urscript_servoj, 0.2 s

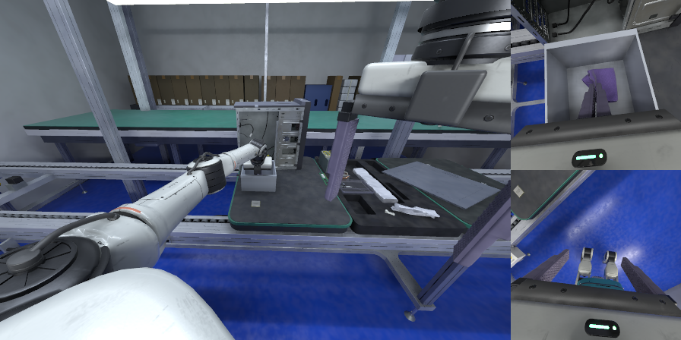R joints 137 -3 -99 69 -42 97 -108, 366 73 348, 0 0 -100, 0 -100 0, 128. L joints 78 40 -73 23 -118 58 32, 672 626 34, 37 36 -85, 70 -71 0, 4. Torso joints 255. Camera 132 67 502, 60 64 -48, 73 -68 0
servoj([2.3994, -0.0565, -1.7245, 1.2097, -0.7299, 1.6950, -1.8881]) # right
rq_move(0) # right
servoj([1.3661, 0.6897, -1.2810, 0.3961, -2.0568, 1.0046, 0.5656]) # left
rq_move(246) # left
set_torso([0.255])

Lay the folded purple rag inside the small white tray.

servoj([1.3644, 0.6931, -1.2823, 0.4026, -2.0588, 1.0058, 0.5715]) # left
rq_move(249) # left
